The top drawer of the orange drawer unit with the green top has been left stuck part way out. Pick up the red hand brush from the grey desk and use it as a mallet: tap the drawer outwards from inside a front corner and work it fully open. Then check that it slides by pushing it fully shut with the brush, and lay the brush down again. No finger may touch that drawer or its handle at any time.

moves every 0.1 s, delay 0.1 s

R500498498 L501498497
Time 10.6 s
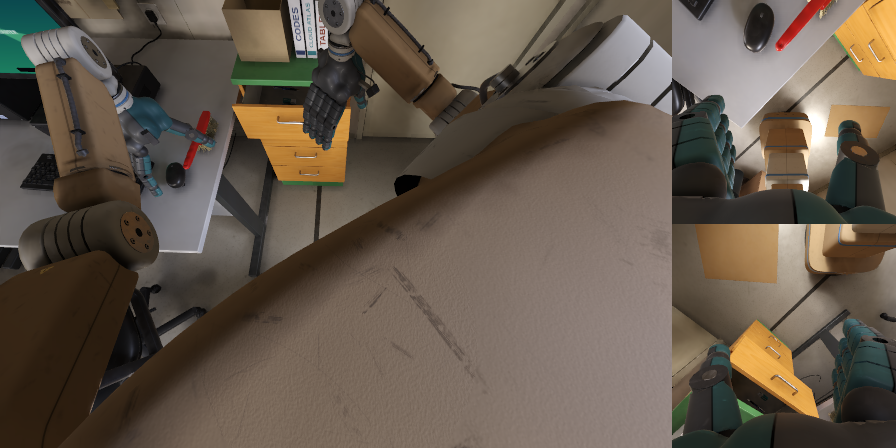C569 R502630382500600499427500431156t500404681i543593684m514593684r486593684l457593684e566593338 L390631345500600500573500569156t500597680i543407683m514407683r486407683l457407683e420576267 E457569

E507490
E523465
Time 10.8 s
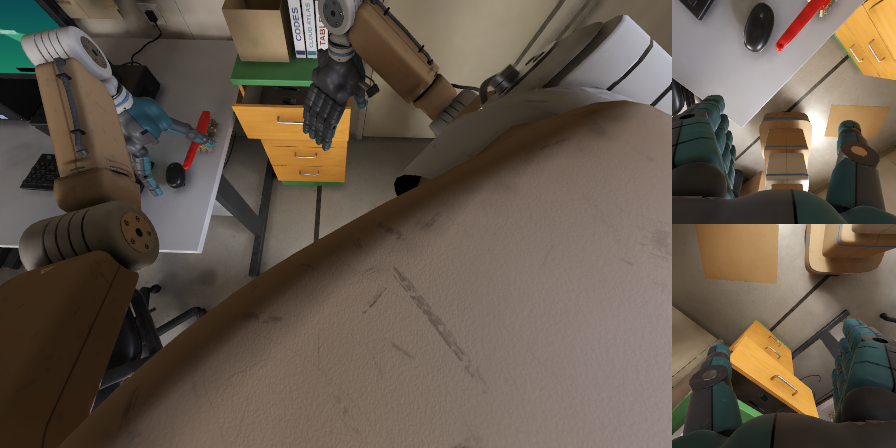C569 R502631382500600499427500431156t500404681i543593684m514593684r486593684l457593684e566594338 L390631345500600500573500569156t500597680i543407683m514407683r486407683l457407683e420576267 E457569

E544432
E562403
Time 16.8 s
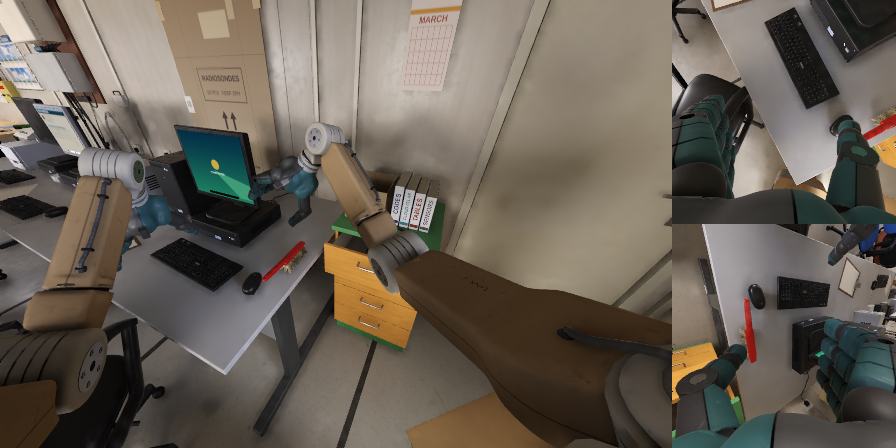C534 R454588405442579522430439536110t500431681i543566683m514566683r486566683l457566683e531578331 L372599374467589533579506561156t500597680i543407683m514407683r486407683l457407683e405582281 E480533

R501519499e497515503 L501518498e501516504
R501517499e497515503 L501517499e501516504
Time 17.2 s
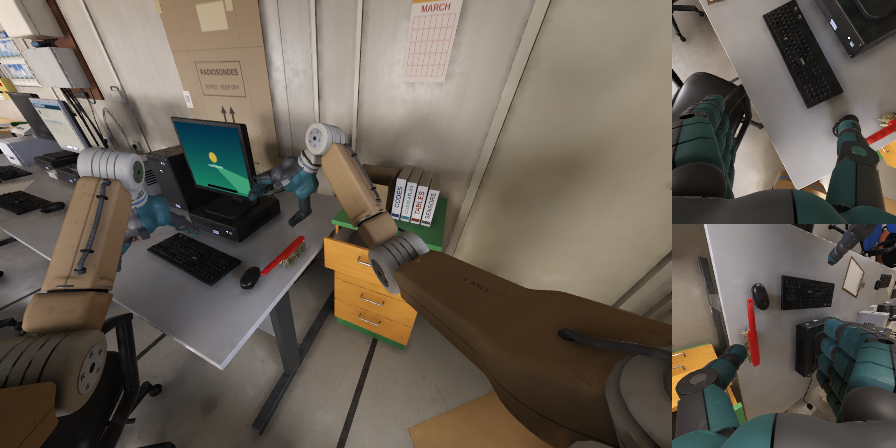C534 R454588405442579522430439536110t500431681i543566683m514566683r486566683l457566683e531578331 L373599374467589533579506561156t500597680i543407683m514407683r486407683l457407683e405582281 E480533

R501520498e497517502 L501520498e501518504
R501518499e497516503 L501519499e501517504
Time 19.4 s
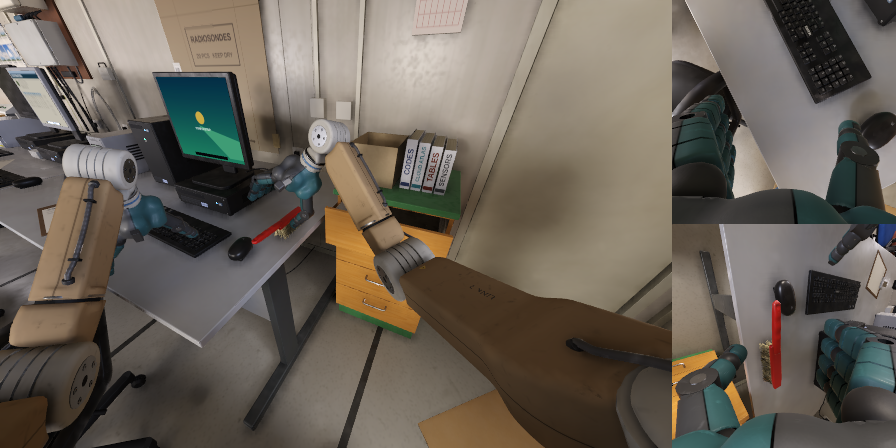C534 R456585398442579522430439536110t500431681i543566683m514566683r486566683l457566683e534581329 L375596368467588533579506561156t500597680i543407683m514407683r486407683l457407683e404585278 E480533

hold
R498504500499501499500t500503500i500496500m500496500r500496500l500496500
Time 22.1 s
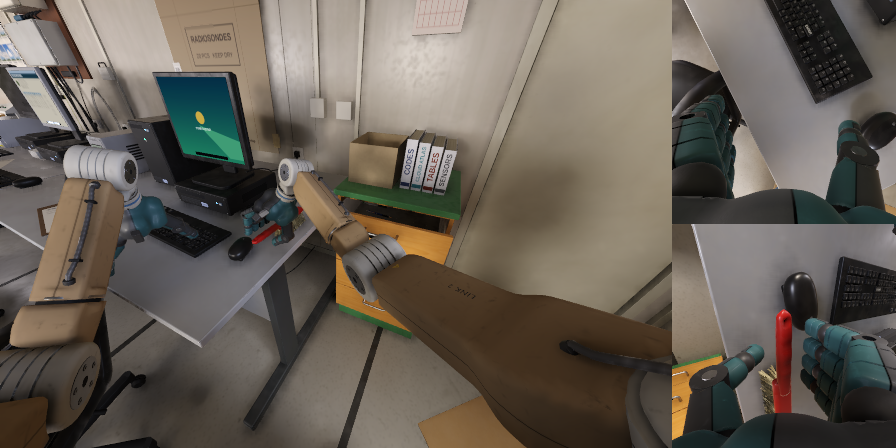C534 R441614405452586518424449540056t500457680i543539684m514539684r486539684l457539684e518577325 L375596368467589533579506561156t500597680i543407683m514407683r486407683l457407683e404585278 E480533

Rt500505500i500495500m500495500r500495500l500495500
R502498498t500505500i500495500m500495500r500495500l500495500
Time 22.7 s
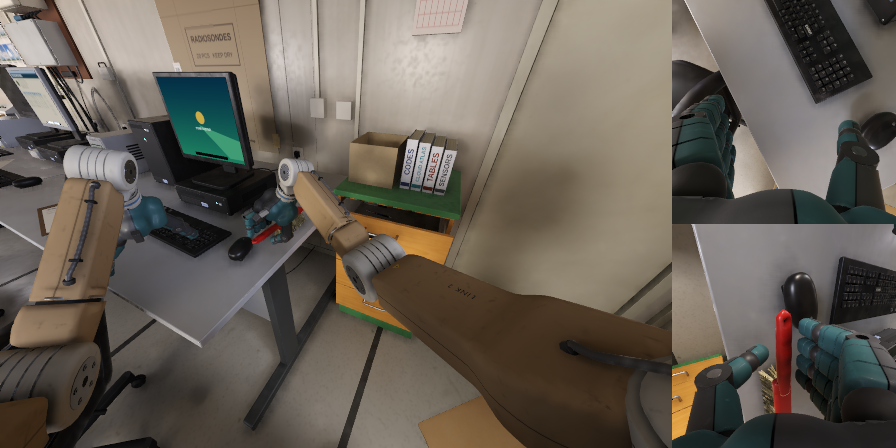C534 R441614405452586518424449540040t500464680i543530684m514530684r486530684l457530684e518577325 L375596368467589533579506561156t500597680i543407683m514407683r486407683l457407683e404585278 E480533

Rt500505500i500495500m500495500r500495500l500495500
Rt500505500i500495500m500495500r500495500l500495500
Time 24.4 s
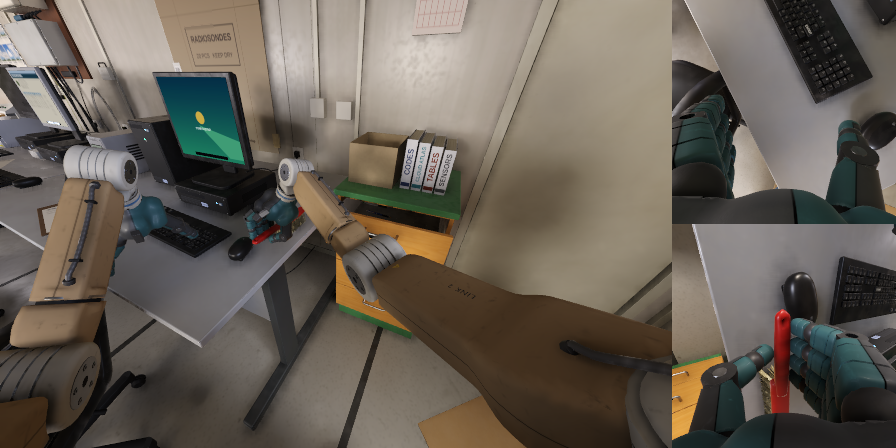C534 R441614405452586518424449540021t500472680i543519684m514519684r486519684l457519684e518577325 L375597368467589533579506561156t500597680i543407683m514407683r486407683l457407683e404585278 E480533

R502491498500500501500i500489496m500489496r500489496l500489496
R503482499500500502500i500489496m500489496r500489496l500489496
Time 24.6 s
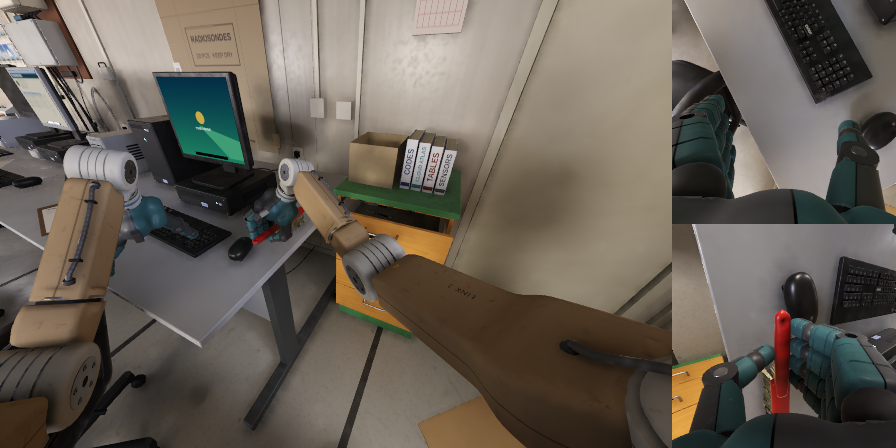C534 R441614405452586518424449541018t500474680i543517683m514517683r486517683l457517683e518577325 L375597368467589533579506561156t500597680i543407683m514407683r486407683l457407683e404585278 E480533

R504471500499501503500
R507463501498503503500
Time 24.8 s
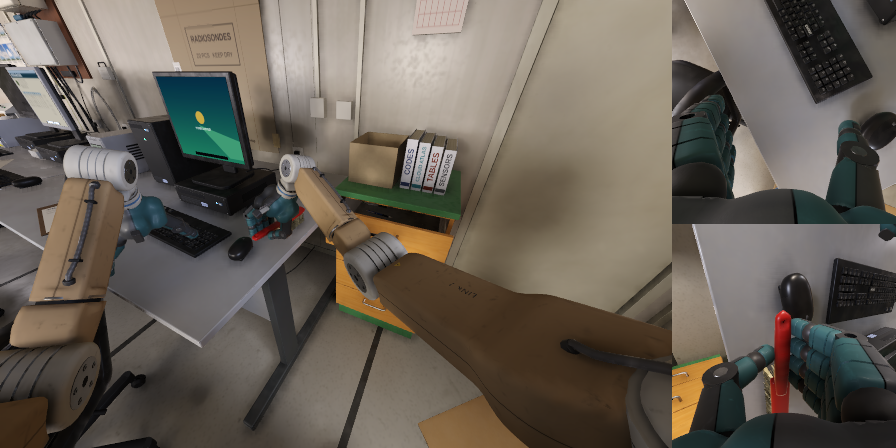C534 R441610405451585518425448541017t500474679i543517683m514517683r486517683l457517683e519576326 L375596368467589533579506561156t500597680i543407683m514407683r486407683l457407683e404585278 E480533

R512456503497505506500
R516454505496507509500
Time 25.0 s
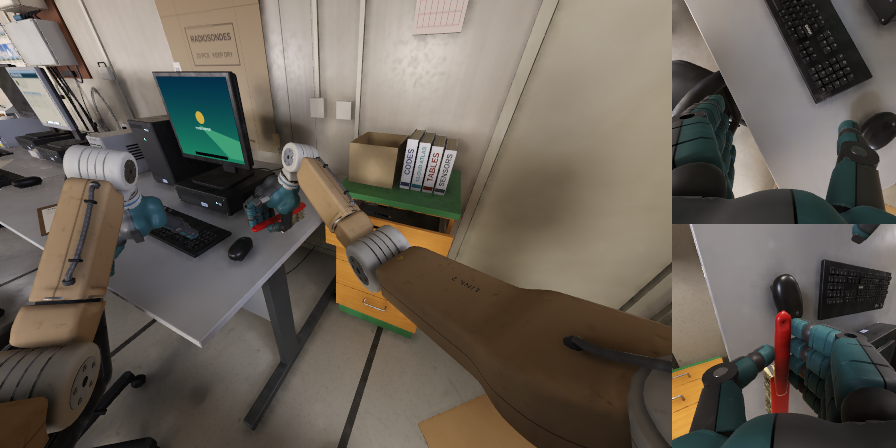C534 R442602405449584517428447544017t500474679i543517683m514517683r486517683l457517683e520573327 L375596367467589533579506561156t500597680i543407683m514407683r486407683l457407683e404585278 E480533

R522454508494509511500
R525454510493510513500
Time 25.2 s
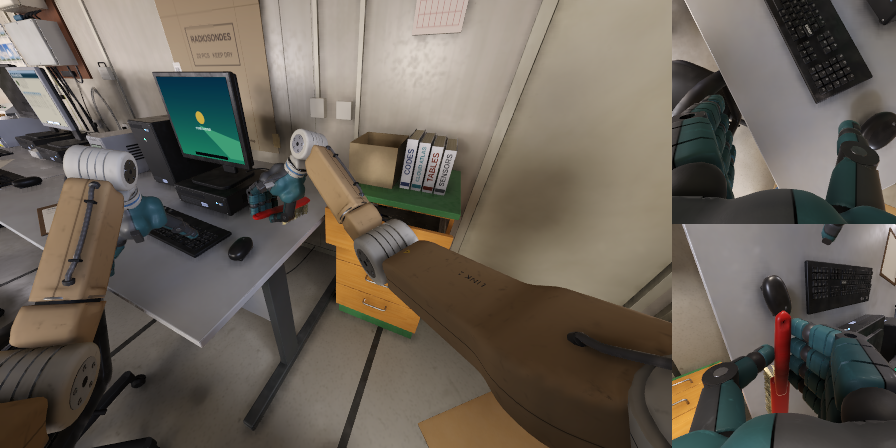C534 R446593407444581517435444551017t500474679i543517683m514517683r486517683l457517683e523571330 L375596368467589533579506561156t500597680i543407683m514407683r486407683l457407683e404585278 E480533

R526454510493511514500
R526455509493511514500
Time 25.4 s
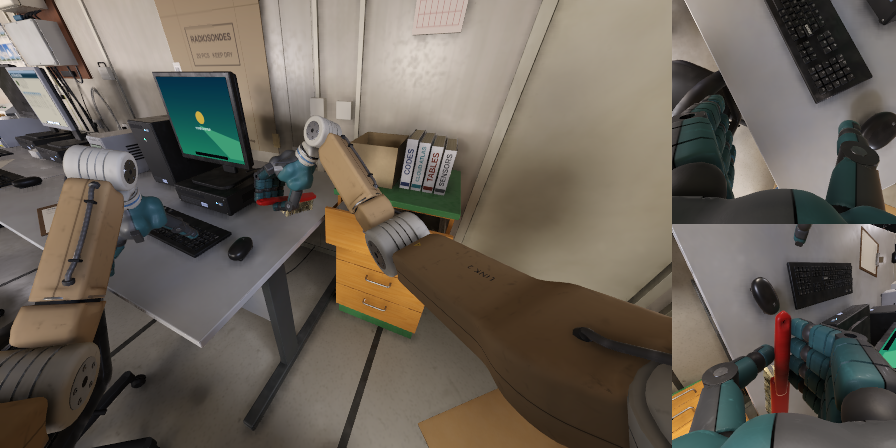C534 R451583410437576517445441559017t500474679i543517683m514517683r486517683l457517683e529569333 L375596367467589533579506561156t500597680i543407683m514407683r486407683l457407683e404585278 E480533

R525457509493510514500
R526460510493510514500
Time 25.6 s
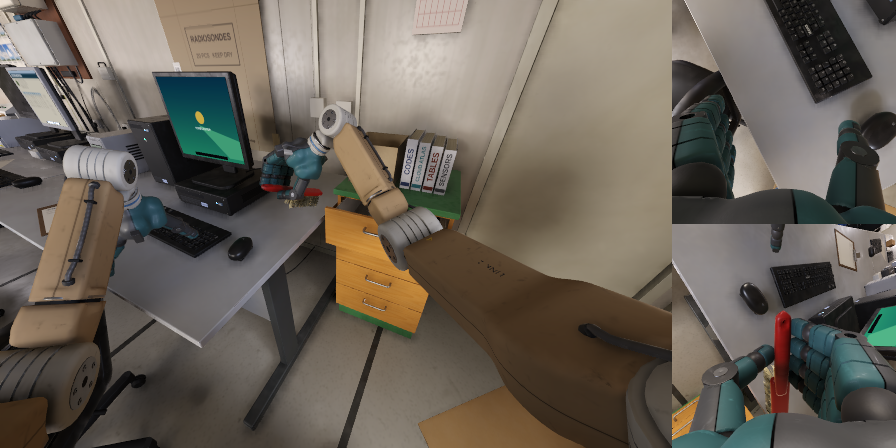C534 R456574412431570518457440567017t500474679i543517683m514517683r486517683l457517683e535567335 L375596367467589533579506561156t500597680i543407683m514407683r486407683l457407683e404585278 E480533

R527464511493511513500
R528468511493511513500
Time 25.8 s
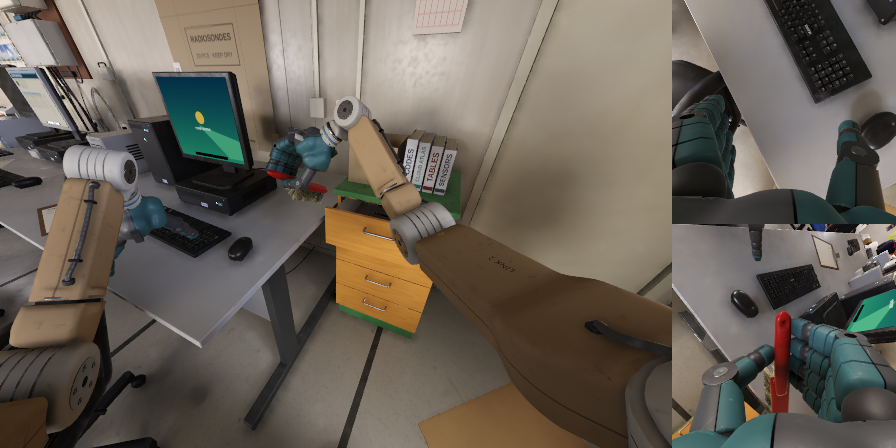C534 R461566415426564520468440573017t500474679i543517683m514517683r486517683l457517683e541565336 L375596368467589533579506561156t500597680i543407683m514407683r486407683l457407683e404585278 E480533

R529472511493510514500
R530477512493510514500
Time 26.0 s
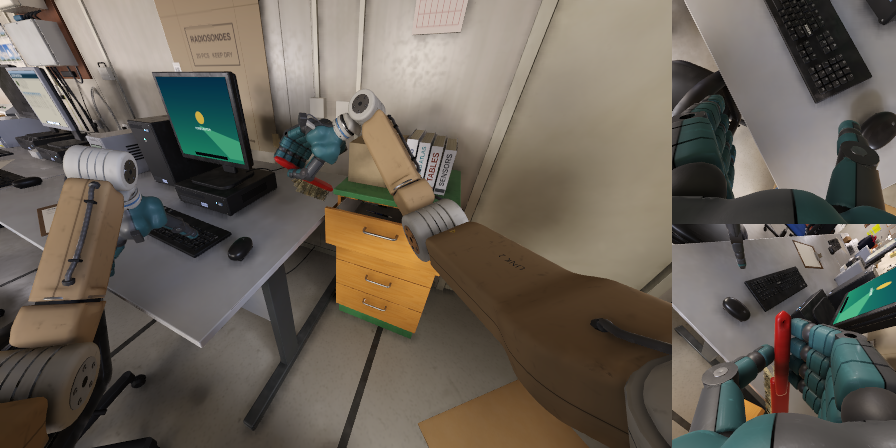C534 R467559417421557523481442579017t500474679i543517683m514517683r486517683l457517683e547564337 L375596368467589533579506561156t500597680i543407683m514407683r486407683l457407683e404585278 E480533

R531480512492511514500
R532483512492511514500
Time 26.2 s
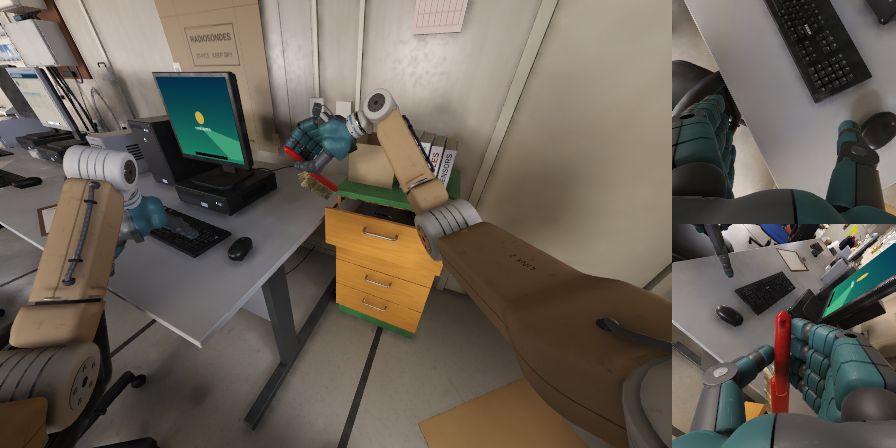C534 R473555421417550526493445584017t500474679i543517683m514517683r486517683l457517683e553564337 L375596368467589533579506561156t500597680i543407683m514407683r486407683l457407683e403585278 E480533

R533487513493511513500
R533489514493511513500
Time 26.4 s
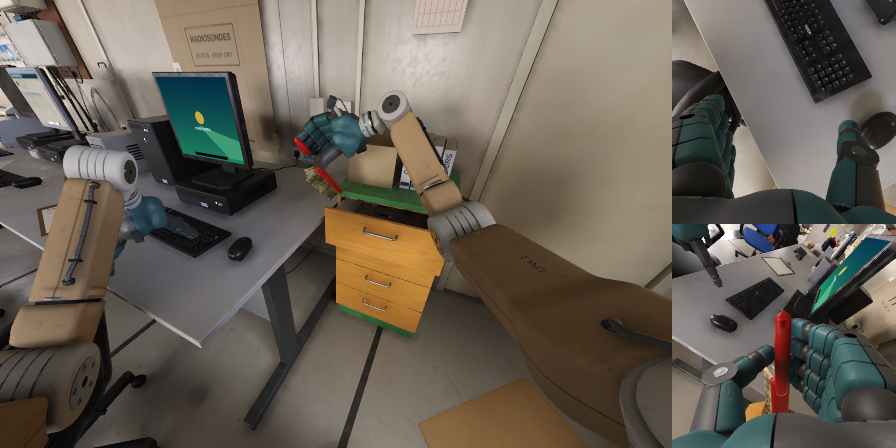C534 R480552424415543530506451587017t500474679i543517683m514517683r486517683l457517683e559565337 L375596368467589533579506561156t500597680i543407683m514407683r486407683l457407683e403585278 E480533

R533491514493511514500
R534494514493511514500
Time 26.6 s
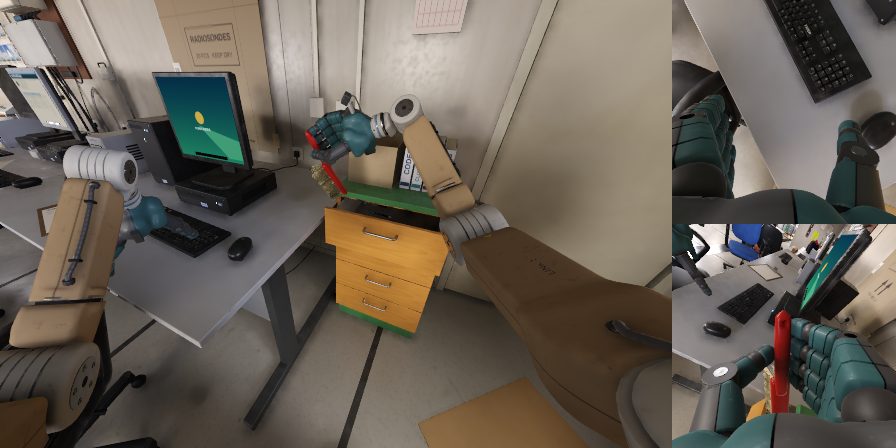C534 R487550427414537534517457589017t500474679i543517683m514517683r486517683l457517683e565566336 L375596368467589533579506561156t500597680i543407683m514407683r486407683l457407683e403585278 E480533

R535495514493511514500
R534495514493511514500
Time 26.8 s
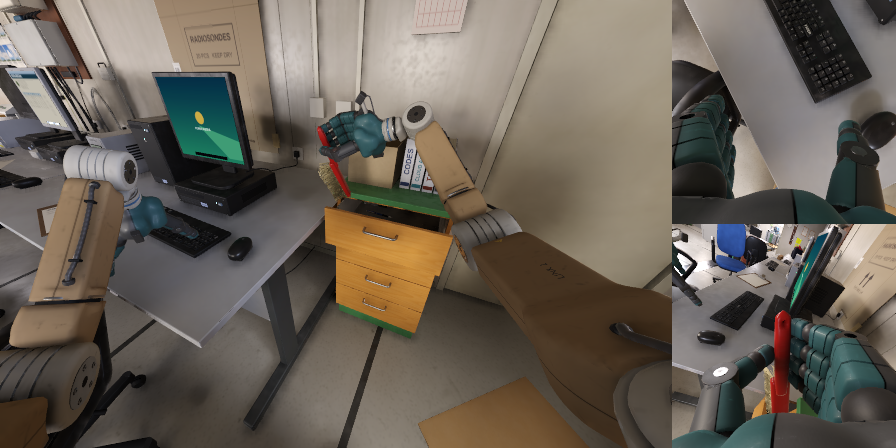C534 R495549431413530540529465589017t500474679i543517683m514517683r486517683l457517683e571568335 L375596368467589533579506561156t500597680i543407683m514407683r486407683l457407683e403585278 E480533

R534495514493511513500
R533494513492511513500
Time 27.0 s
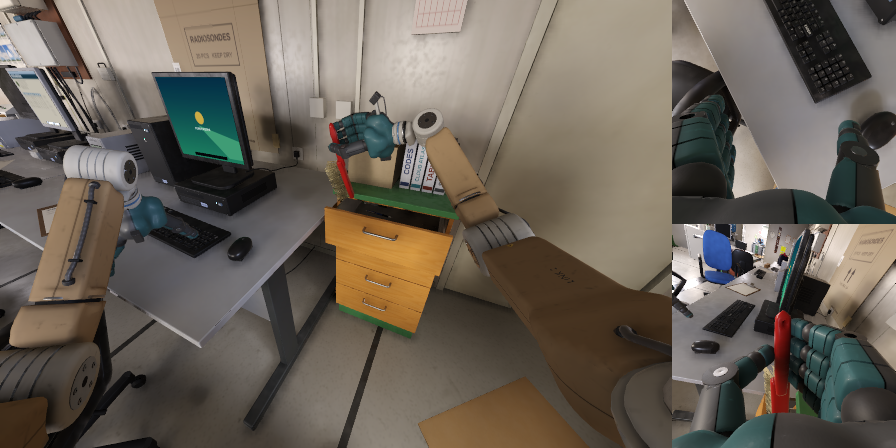C534 R502548435414523545539474588017t500474679i543517683m514517683r486517683l457517683e577570333 L375596368467589533579506561156t500597680i543407683m514407683r486407683l457407683e403585278 E480533

R533494513492511514500
R531495513493511513500
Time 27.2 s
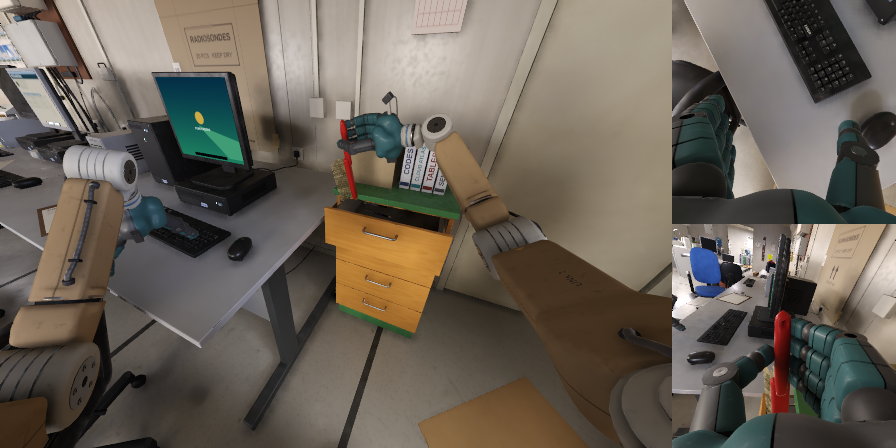C534 R510547438416518551548484586017t500474679i543517683m514517683r486517683l457517683e581570331 L375596368467589533579506561156t500597680i543407683m514407683r486407683l457407683e403585278 E480533

R525496510495509510500
R517496506497506507500
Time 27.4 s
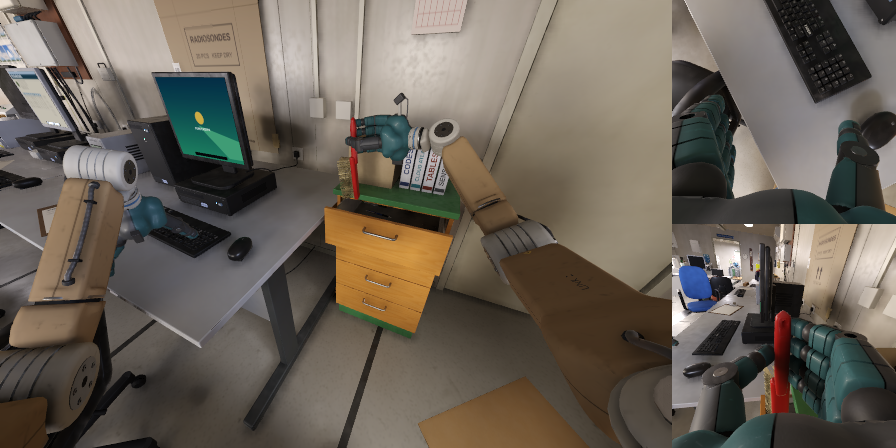C534 R516547441418513556556493583017t500474679i543517683m514517683r486517683l457517683e585571329 L374596368467589533579506561156t500597680i543407683m514407683r486407683l457407683e403585278 E480533

R508496502498503504500
hold
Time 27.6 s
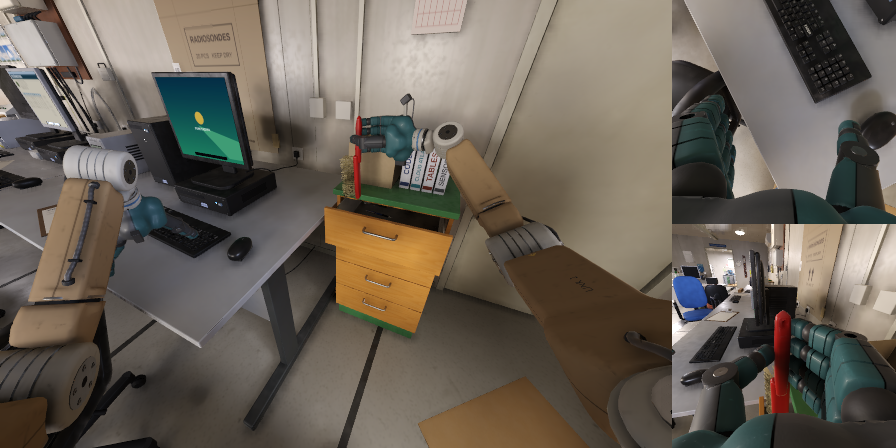C534 R519546443420510559559498581017t500474679i543517683m514517683r486517683l457517683e587572328 L374596368467589533579507561156t500597680i543407683m514407683r486407683l457407683e403585278 E480533

hold
hold
R497503500
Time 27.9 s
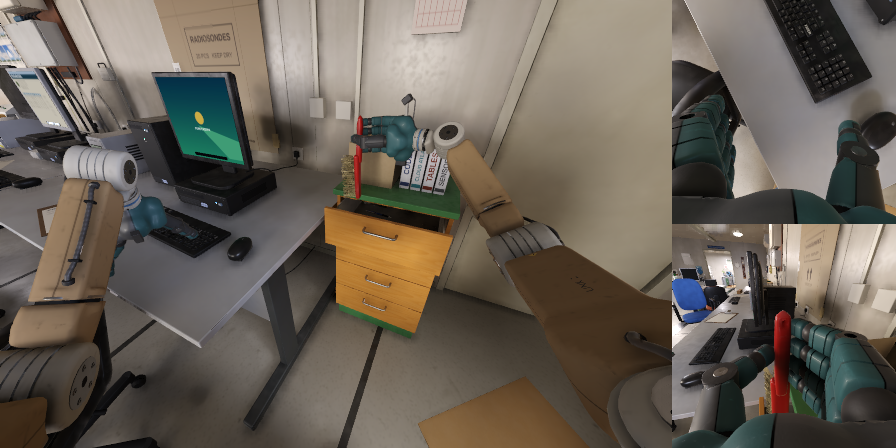C534 R520546443420510559559499580017t500474679i543517683m514517683r486517683l457517683e587572328 L374596368467589533579507561156t500597680i543407683m514407683r486407683l457407683e403585278 E480533

R494510503
R493519506
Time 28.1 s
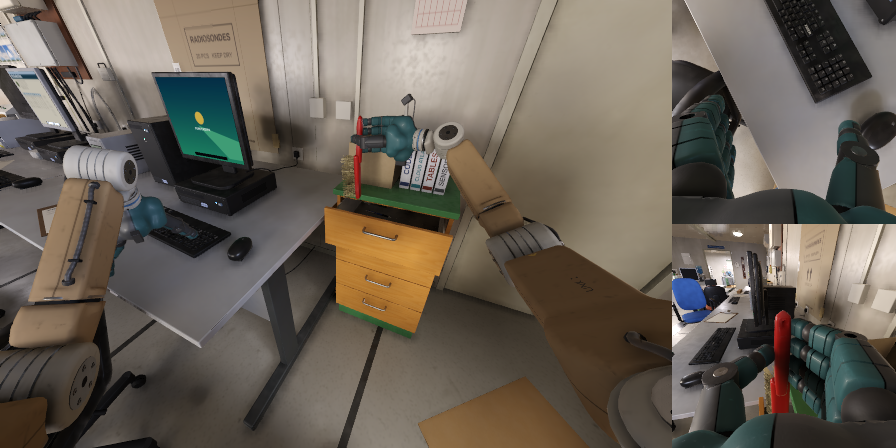C534 R519547443420510559559498580017t500474679i543517683m514517683r486517683l457517683e586572329 L374596368467589533579507561156t500597680i543407683m514407683r486407683l457407683e403585278 E480533

R493525506
R496531503
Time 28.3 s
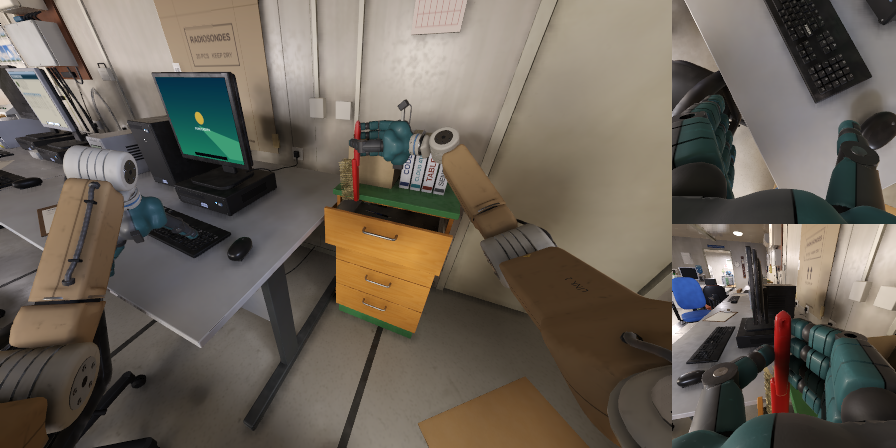C534 R518551445420510559559498581017t500474679i543517683m514517683r486517683l457517683e584573329 L374596368467589533579507561156t500597680i543407683m514407683r486407683l457407683e403585278 E480533

R498533500
R500534499
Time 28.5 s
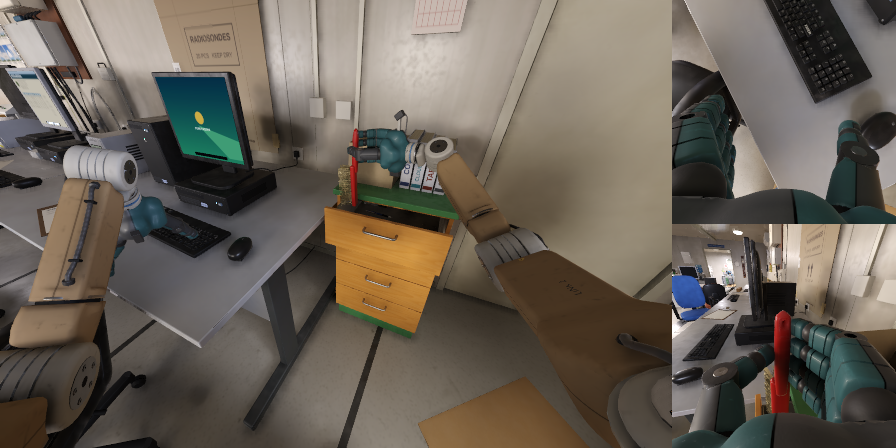C534 R517558446420510559559499581017t500474679i543517683m514517683r486517683l457517683e583576328 L374596368467589533579507561156t500597680i543407683m514407683r486407683l457407683e403585278 E480533

R500535498
R500534498
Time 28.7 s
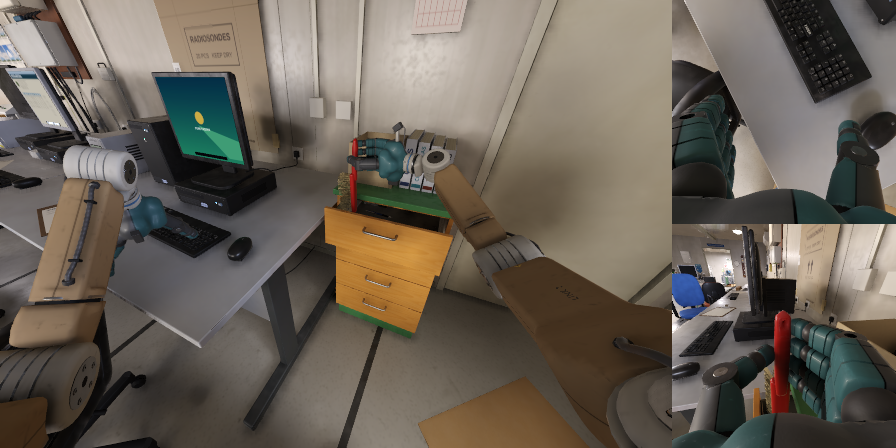C534 R517566447420510559559498581017t500474679i543517683m514517683r486517683l457517683e582580327 L374596368467589533579507561156t500597680i543407683m514407683r486407683l457407683e403585278 E480533

R500532498
R500524499
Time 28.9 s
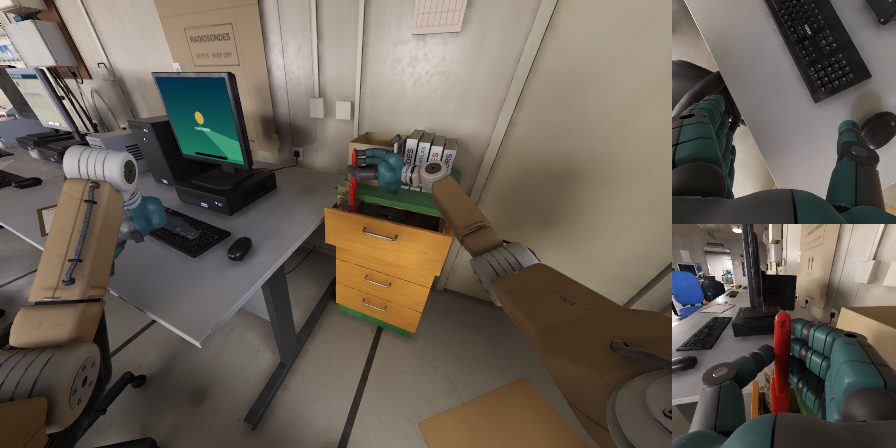C534 R517574447420510559559498581017t500474679i543517683m514517683r486517683l457517683e581583326 L374596368467589533579507561156t500597680i543407683m514407683r486407683l457407683e403585278 E480533

R498516495
R489506475500497499500
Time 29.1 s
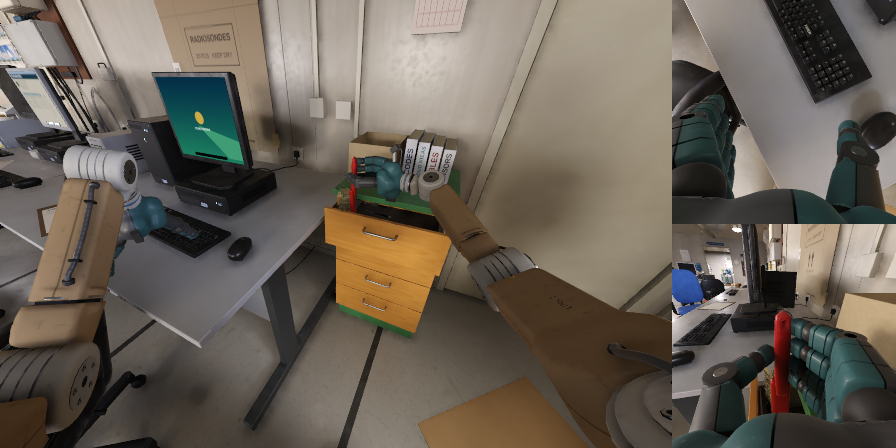C534 R517581447420510559559498580017t500474679i543517683m514517683r486517683l457517683e580585325 L374596368467589533579507561156t500597680i543407683m514407683r486407683l457407683e403585278 E480533

R481500458499495499500
R486496467 L500498497
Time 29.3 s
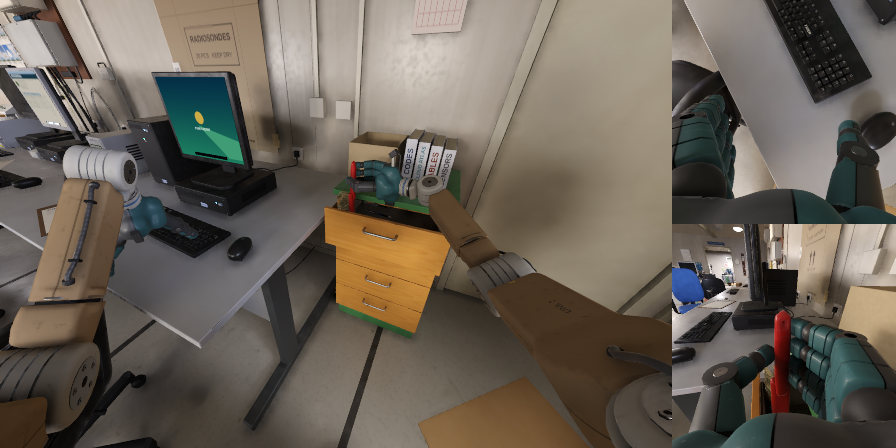C534 R515583443419510558558498582017t500474679i543517683m514517683r486517683l457517683e582588323 L374596367467589533579507561156t500597680i543407683m514407683r486407683l457407683e403585277 E480533

R493496487499498502500t500523491m500489496r500489496l500489496
R505497513
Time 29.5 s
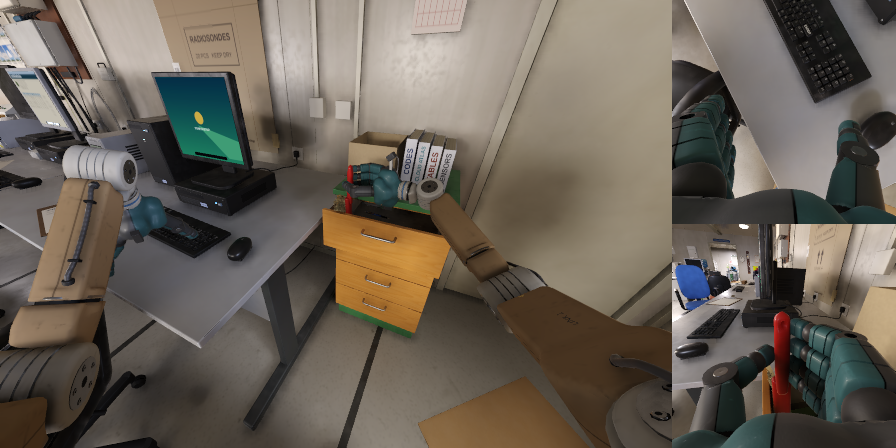C534 R512583436418511556556497583016t500475679i543517683m514517683r486517683l457517683e585592319 L374596367467589533579507561156t500597680i543407683m514407683r486407683l457407683e403585278 E480533

R513498529
R511497522
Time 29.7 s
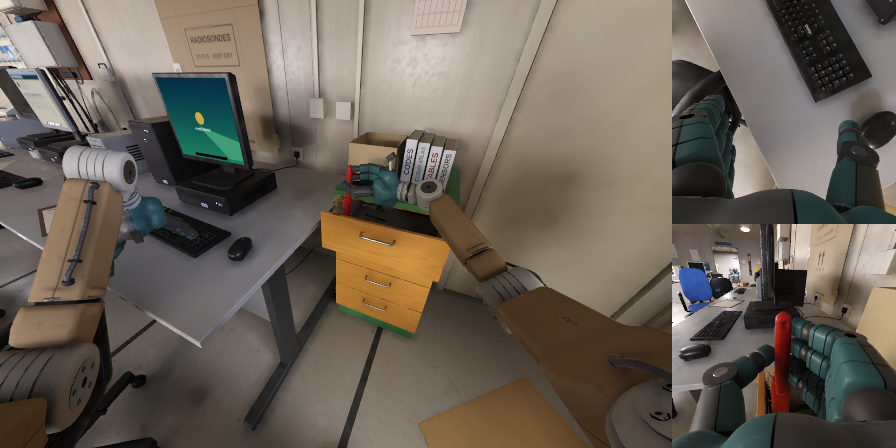C534 R513583438418510556556498583016t500475679i543517683m514517683r486517683l457517683e584591321 L374596368467589533579506561156t500597680i543407683m514407683r486407683l457407683e403585278 E480533

R502496502500499499500
R490496475500498499500
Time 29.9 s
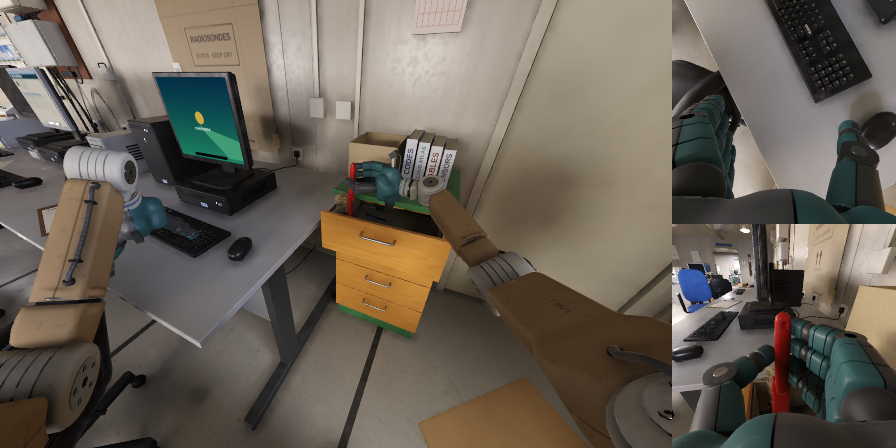C534 R515583444417510555555499583016t500475679i543517683m514517683r486517683l457517683e581586324 L375597367467589533579507561156t500597680i543407683m514407683r486407683l457407683e403585278 E480533

R479496453500496500500
R481498457
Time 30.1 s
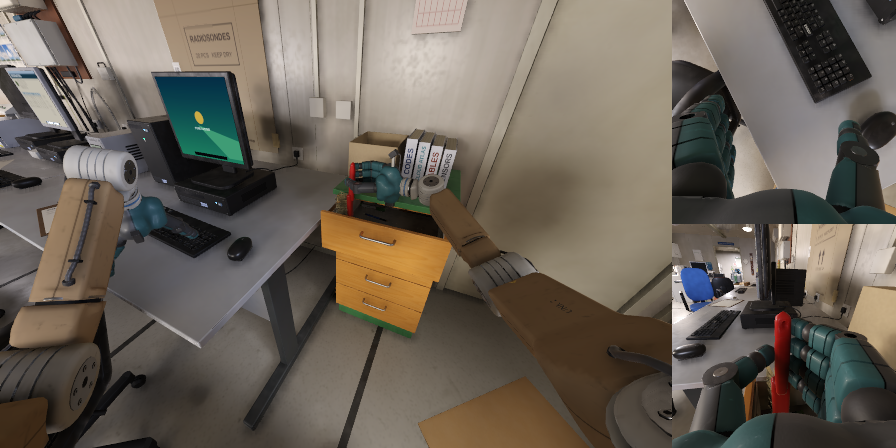C534 R514583440416511553554498584016t500475679i543517683m514517683r486517683l457517683e583588322 L375596367467589533579507561156t500597680i543407683m514407683r486407683l457407683e403585277 E480533

R491497479500498501500
R500498504
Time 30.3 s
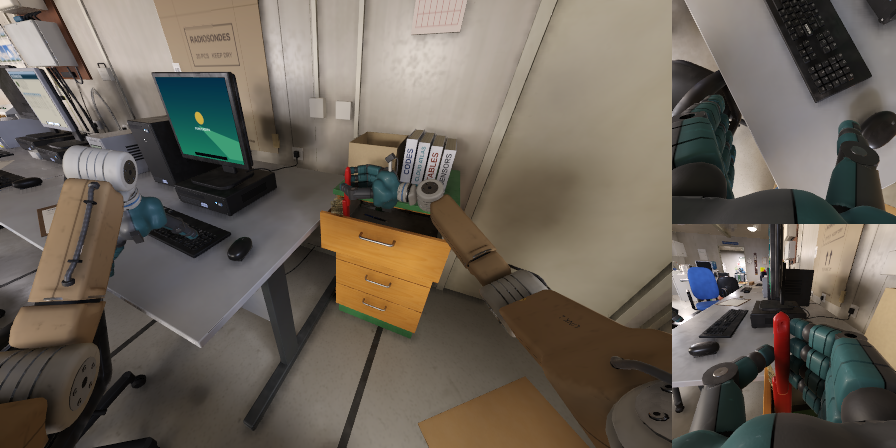C534 R510583431415511552552497585016t500475679i543517683m514517683r486517683l457517683e587594317 L374596367467589533579507561156t500597680i543407683m514407683r486407683l457407683e403585278 E480533

R511498526
R512497526
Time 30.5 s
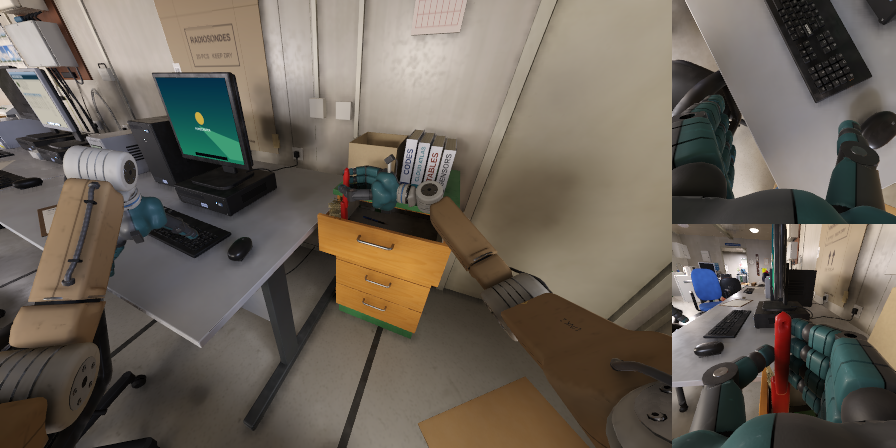C534 R509583431415510551551498586016t500475679i543517683m514517683r486517683l457517683e586593318 L374596368467589533579506561156t500597680i543407683m514407683r486407683l457407683e403585278 E480533

R507497511
R494497484499499499500
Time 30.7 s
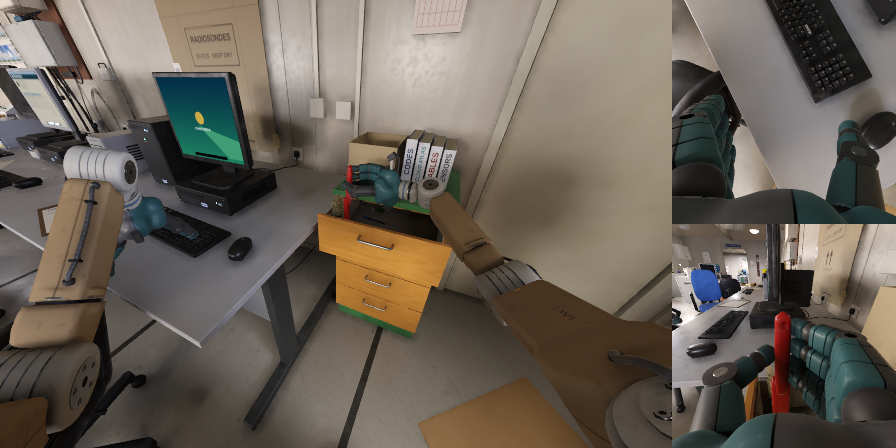C534 R512583437414510550551499586016t500475679i543517683m514517683r486517683l457517683e583589322 L375597368467589533579507561156t500597680i543407683m514407683r486407683l457407683e403585278 E480533

R481496456499496500500
R478496452500496500500
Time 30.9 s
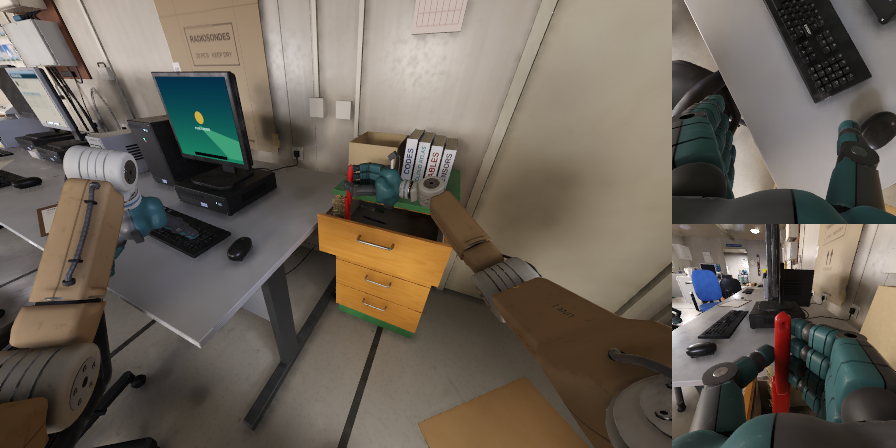C534 R512583435414511549550500587016t500475679i543517683m514517683r486517683l457517683e584590321 L375596367467589533579507561156t500597680i543407683m514407683r486407683l457407683e403585277 E480533

R488497473
hold
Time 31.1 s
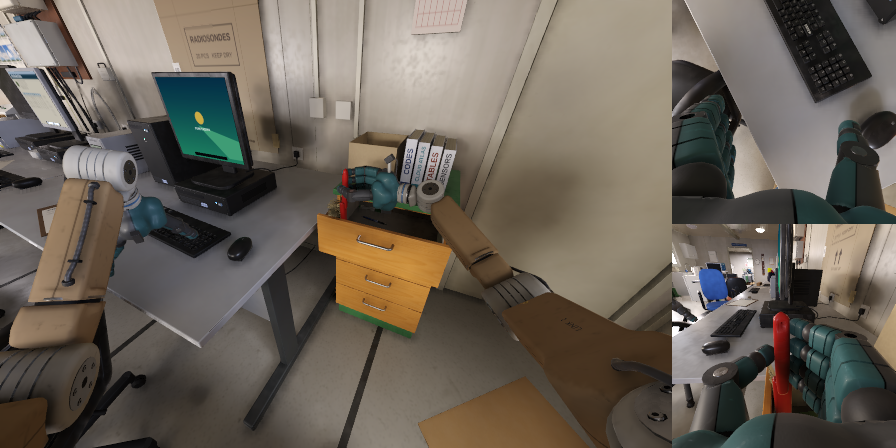C534 R507583425413511548548498588016t500475679i543517683m514517683r486517683l457517683e588595316 L374596367467589533579507561156t500597680i543407683m514407683r486407683l457407683e403585278 E480533

R499498499499499501500
hold
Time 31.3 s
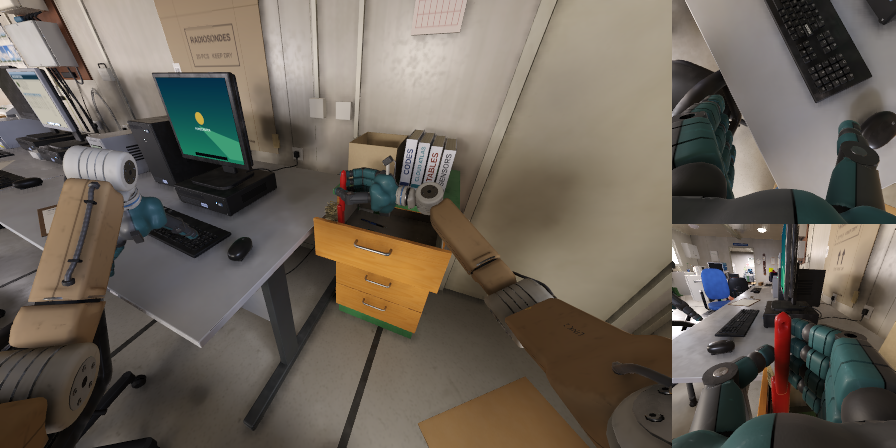C534 R506583423412511547547499588016t500475679i543517683m514517683r486517683l457517683e588596315 L374596368467589533579506561156t500597680i543407683m514407683r486407683l457407683e403585278 E480533

R500497499500499501500
hold
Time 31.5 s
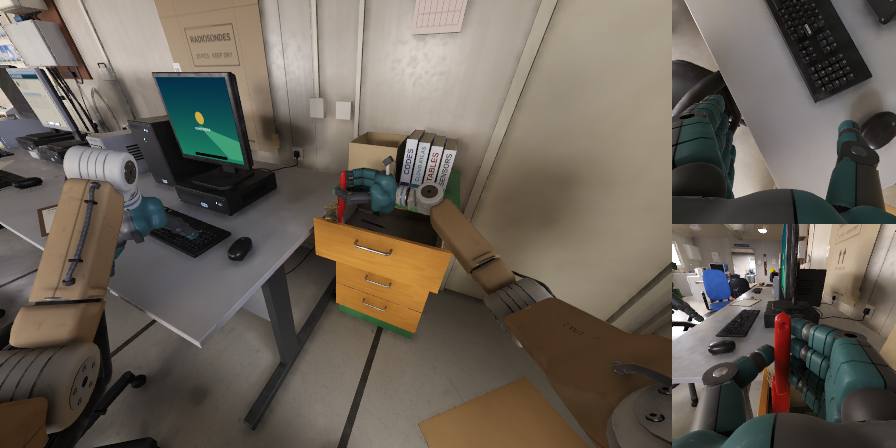C534 R506583423412511546547500589016t500475679i543517683m514517683r486517683l457517683e588596315 L374597368467589533579507561156t500597680i543407683m514407683r486407683l457407683e403585278 E480533

Rt500522492
hold
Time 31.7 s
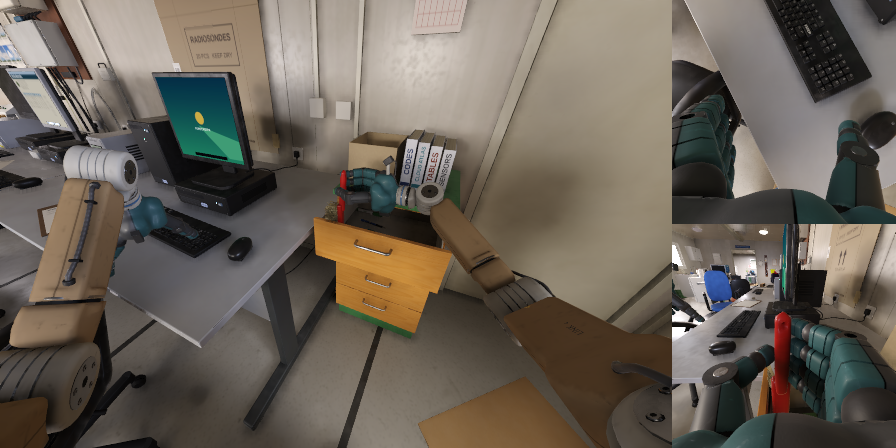C534 R506583424412510546546500589016t500475679i543517683m514517683r486517683l457517683e588595316 L375596368467589533579507561156t500597680i543407683m514407683r486407683l457407683e403585278 E480533

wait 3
R499497499
hold
hold
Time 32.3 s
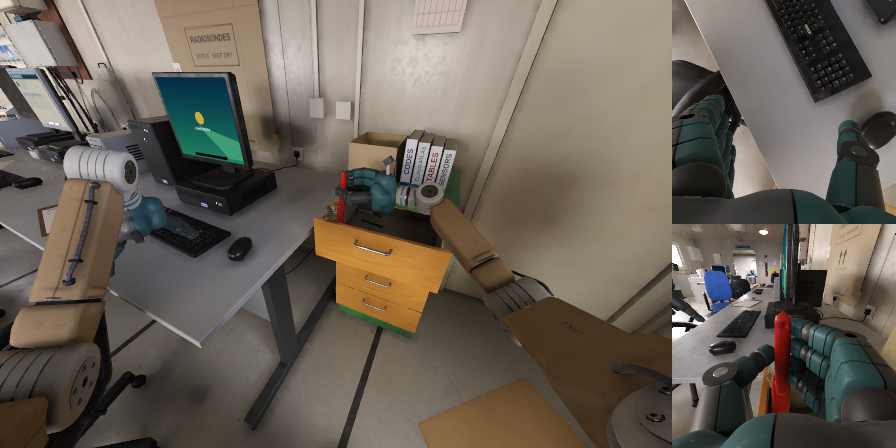C534 R506583424412510546546500589016t500475679i543517683m514517683r486517683l457517683e588595316 L375596368467589533579507561156t500597680i543407683m514407683r486407683l457407683e403585278 E480533

hold
R497498492
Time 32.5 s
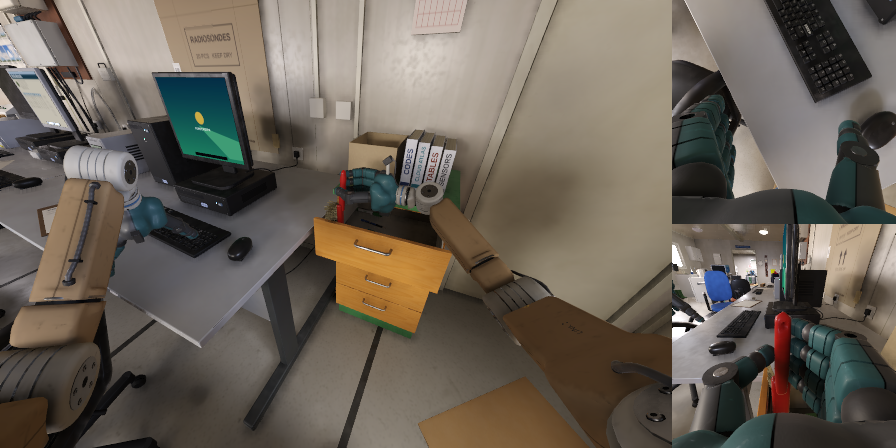C534 R506583424412510546546500589016t500475679i543517683m514517683r486517683l457517683e588595316 L375596368467589533579507561156t500597680i543407683m514407683r486407683l457407683e403585278 E480533

R493497485
R490497476
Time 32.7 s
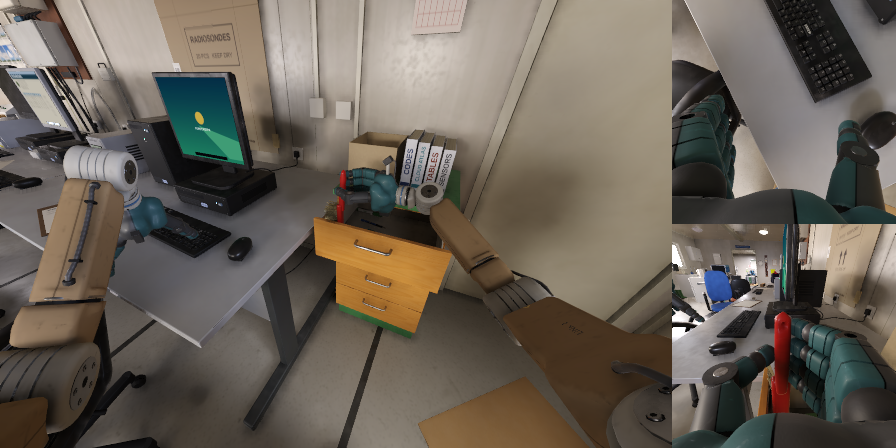C534 R505583423412510546546500589016t500475679i543517683m514517683r486517683l457517683e588596315 L375596368467589533579507561156t500597680i543407683m514407683r486407683l457407683e403585278 E480533

R486497469
R484497465
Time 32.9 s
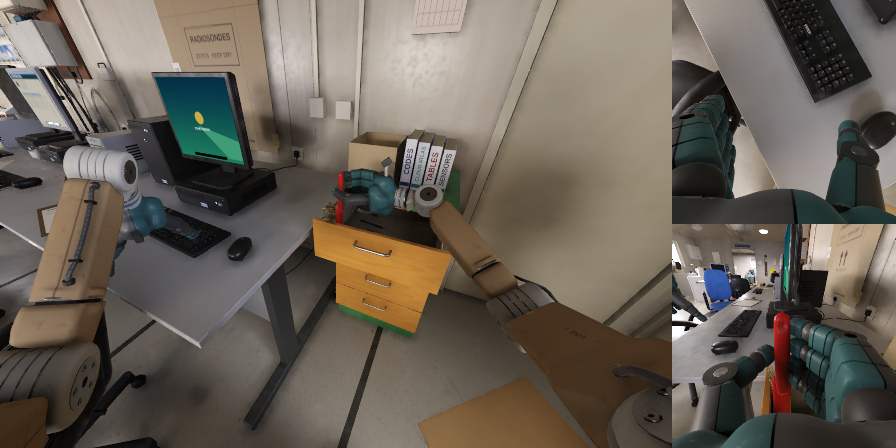C534 R504583419412510546546498589016t500475679i543517683m514517683r486517683l457517683e590598312 L374596367467589533579507561156t500597680i543407683m514407683r486407683l457407683e403585278 E480533

R483497465
R485497467
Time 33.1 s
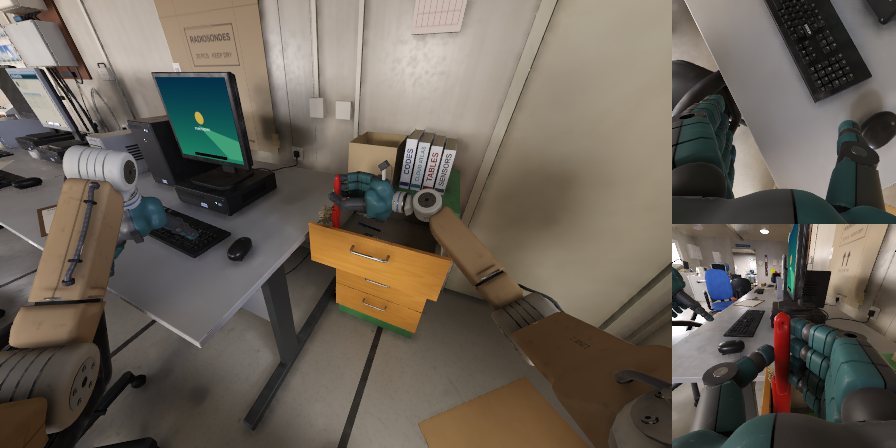C534 R500583412412510547547498588016t500475679i543517683m514517683r486517683l457517683e591601309 L374596367467589533579507561156t500597680i543407683m514407683r486407683l457407683e403585278 E480533

R487497471
R490497477
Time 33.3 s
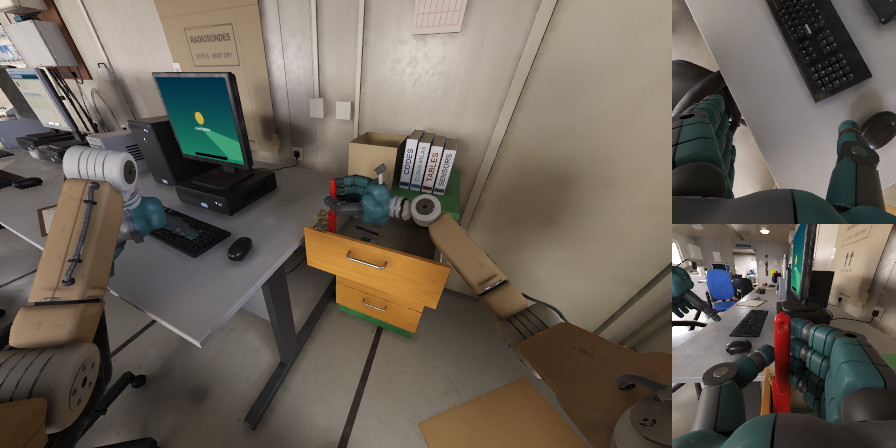C534 R497583405412510547547498588016t500475679i543517683m514517683r486517683l457517683e592604305 L374596367467589533579507561156t500597680i543407683m514407683r486407683l457407683e403585278 E480533

R492497483
R493498486
